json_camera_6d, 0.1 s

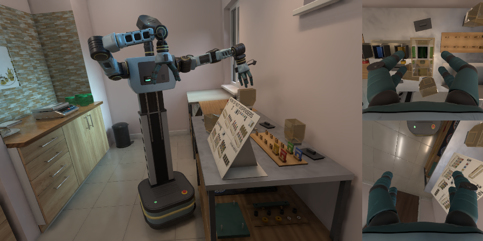R -78 -208 974, 8 95 30, 92 -19 34, 112, tips 19 -66 131, 19 66 131, -19 66 131, -19 -66 131. L 427 -240 1238, 34 89 29, 0 31 -95, 69, tips 19 43 131, 19 -42 131, -19 -43 131, -19 43 131. Base. Camera 494, -9 -95 -30
{"right": {"position": [-0.078, -0.208, 0.974], "rotation": [-0.377, -0.252, 0.891, 0.922, -0.189, 0.337], "gripper": 0.112, "thumb": [0.019, -0.066, 0.131], "index": [0.019, 0.066, 0.131], "middle": [-0.019, 0.066, 0.131], "ring": [-0.019, -0.066, 0.131]}, "left": {"position": [0.427, -0.240, 1.238], "rotation": [0.940, -0.325, -0.101, 0.004, 0.308, -0.951], "gripper": 0.069, "thumb": [0.019, 0.043, 0.131], "index": [0.019, -0.042, 0.131], "middle": [-0.019, -0.043, 0.131], "ring": [-0.019, 0.043, 0.131]}, "base": [0.000, 0.000, 0.000]}

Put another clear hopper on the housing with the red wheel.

{"right": {"position": [-0.078, -0.209, 0.974], "rotation": [-0.377, -0.252, 0.891, 0.922, -0.188, 0.337], "gripper": 0.112, "thumb": [0.019, -0.066, 0.131], "index": [0.019, 0.066, 0.131], "middle": [-0.019, 0.066, 0.131], "ring": [-0.019, -0.066, 0.131]}, "left": {"position": [0.424, -0.269, 1.230], "rotation": [0.941, -0.324, -0.102, 0.004, 0.311, -0.950], "gripper": 0.069, "thumb": [0.019, 0.043, 0.131], "index": [0.019, -0.043, 0.131], "middle": [-0.019, -0.044, 0.131], "ring": [-0.019, 0.044, 0.131]}, "base": [0.000, 0.000, 0.000]}
